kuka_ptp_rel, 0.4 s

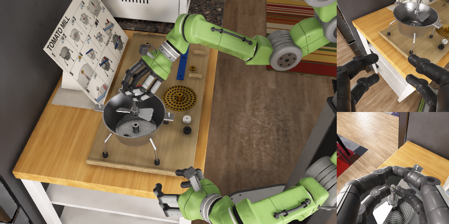R joints 4 -36 78 75 45 -79 88, 599 -146 235, 76 30 -58, 36 -93 -1, 0, tips 18 -5 145, 18 5 145, -18 9 146, -18 -10 146. L joints 23 -11 52 80 103 -129 74, 535 168 221, 38 -72 -58, -88 -47 0, 44, tips 18 30 146, 18 -30 146, -18 -30 146, -18 30 146. Torso joints 838. Base. Camera 629 595 1003, -12 -64 -76, -98 19 0

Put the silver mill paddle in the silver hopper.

R: PTP_REL {A1 -0.19, A2 -0.08, A3 -2.53, A4 -0.45, A5 -0.62, A6 3.63, A7 -2.63}
L: PTP_REL {A1 0.07, A2 0.01, A3 -0.01, A4 -0.03, A5 0.07, A6 -0.04, A7 -0.03}
L: GRIP(44.5)
